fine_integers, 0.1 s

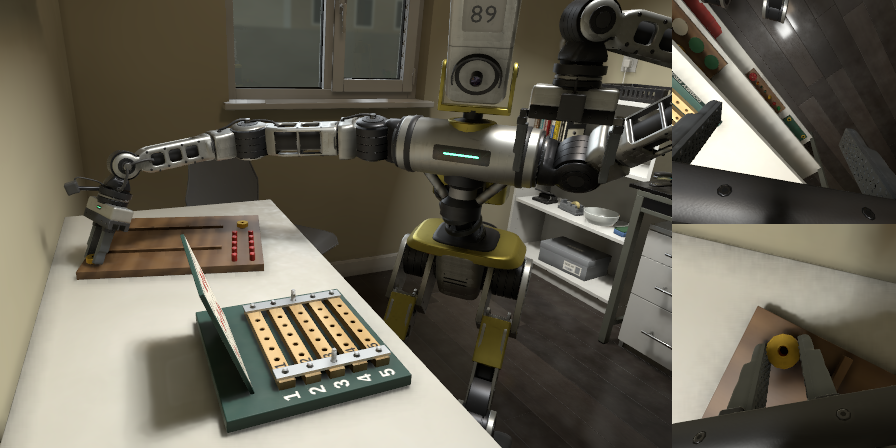R 485 -679 34, 41 -11 -91, -23 -97 1, 27. L 317 191 321, 0 0 -100, 0 100 0, 110. Base. Camera 1116 202 486, -84 -41 -35, -45 89 4
48497,-67898,3407,29913,-3529,6589,2706,31677,19143,32142,-16,31414,-18,11000,0,0,0

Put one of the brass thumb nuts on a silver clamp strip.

48449,-67579,5910,29946,-3405,6604,22,31677,19148,32142,-16,31414,-19,11000,0,0,-2
